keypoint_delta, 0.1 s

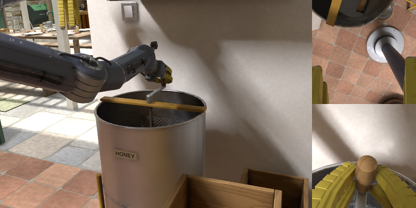R 18 336 1270, 35 52 78, 91 1 -41, 19. L -288 98 1083, 0 100 0, 9 0 -100, 110. Camera 751, -1 33 94, 100 4 0

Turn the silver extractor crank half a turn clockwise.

R501497503477496512525495491 L500500501
